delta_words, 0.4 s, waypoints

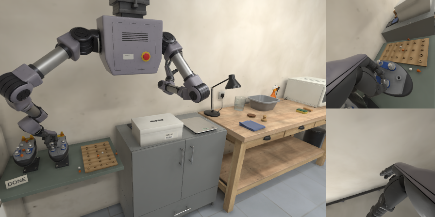R 103 149 1405, 64 -68 34, -73 -41 55, 96, tips 15 -12 123, 26 105 124, 5 106 125, -16 106 122, -40 102 103. L -646 623 976, -1 100 0, -20 0 -98, 3, tips 15 -33 124, 21 -58 126, 5 -45 63, -12 -43 56, -28 -40 51. Base. Camera 813, 1 34 94, 100 -3 0

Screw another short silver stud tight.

R right 0 L right 1 away 2 cw 46 tipright 1 close 3t502486496i499513494m500500500r500501500l500500500 B500500500
